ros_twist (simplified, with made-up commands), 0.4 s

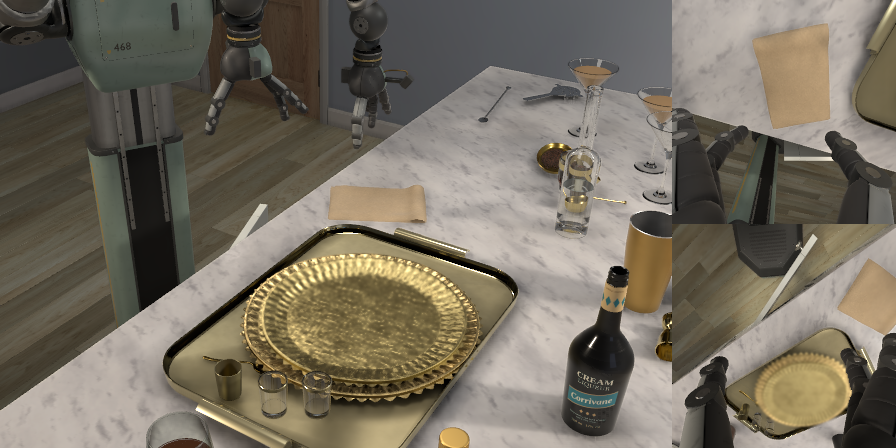R 478 86 265, 0 0 -100, 0 100 0, 126, tips 0 -76 145, 23 103 129, 0 74 147, -23 103 129. L 412 374 163, 0 0 -100, 70 -71 0, 90, tips 0 58 146, 23 -100 132, 0 -49 147, -23 -100 132. Camera 1801 -417 861, -77 40 -50, 46 89 0

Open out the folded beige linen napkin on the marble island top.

right_twist: {linear: {x: 0.001, y: 0.000, z: 0.000}, angular: {x: 0.00, y: 0.00, z: 0.00}}
right_gripper: {position: 0.126}
right_thumb: {thumb_x: 0.000, thumb_y: 0.000, thumb_z: 0.000}
right_index: {index_x: 0.000, index_y: 0.000, index_z: 0.000}
right_middle: {middle_x: 0.000, middle_y: 0.000, middle_z: 0.000}
right_ring: {ring_x: 0.000, ring_y: 0.000, ring_z: 0.000}
left_twist: {linear: {x: 0.079, y: -0.006, z: -0.088}, angular: {x: 0.00, y: 0.00, z: 0.55}}
left_gripper: {position: 0.095}
left_thumb: {thumb_x: 0.000, thumb_y: -0.005, thumb_z: 0.000}
left_index: {index_x: 0.000, index_y: 0.000, index_z: 0.000}
left_middle: {middle_x: 0.000, middle_y: 0.000, middle_z: 0.000}
left_ring: {ring_x: 0.000, ring_y: 0.000, ring_z: 0.000}
